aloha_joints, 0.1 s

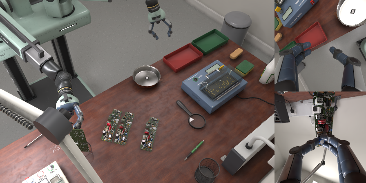R joints -14 74 71 -112 -37 26, 737 -138 224, 94 -34 -1, 34 94 -2, 3, tips 0 -11 144, 12 8 145, -12 11 146. L joints 42 94 58 9 -72 11, 496 527 180, 38 15 -91, -51 -79 -34, 50, tips 0 34 146, 12 -33 147, -12 -33 147. Torso joints 606. Camera 1271 -250 1071, -49 38 -79, 61 79 1
[0.735, 1.648, 0.058, 0.152, -1.254, 0.197, 0.40, 0.000, 0.034, 0.146, 0.012, -0.033, 0.147, -0.012, -0.033, 0.147, -0.245, 1.285, 0.071, -1.950, -0.644, 0.454, 0.03, 0.000, -0.011, 0.144, 0.012, 0.008, 0.145, -0.012, 0.011, 0.146, 0.606]

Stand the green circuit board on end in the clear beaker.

[0.735, 1.648, 0.058, 0.152, -1.254, 0.197, 0.40, 0.000, 0.034, 0.146, 0.012, -0.033, 0.147, -0.012, -0.033, 0.147, -0.244, 1.232, 0.079, -2.013, -0.664, 0.534, 0.00, 0.000, 0.014, 0.130, 0.012, -0.010, 0.136, -0.012, -0.011, 0.134, 0.606]
